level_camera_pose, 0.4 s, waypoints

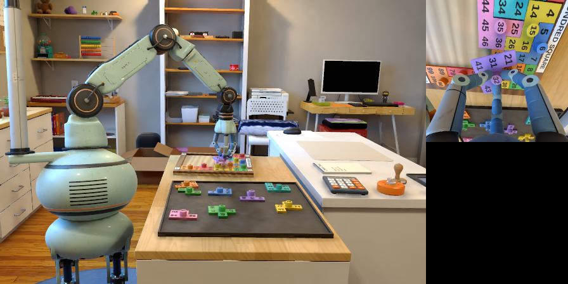R 57 401 1646, -1 100 -1, 89 1 -45, 16, tips 0 -17 146, 13 8 146, -14 8 146. Base. Camera 1197, 0 21 98, 100 -2 0
R514600661499600499589501455016t500500500i500500500m500500500 B500500500

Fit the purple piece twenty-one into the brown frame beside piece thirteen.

R515601691499600499575500434002t500506497i493494496m506497497
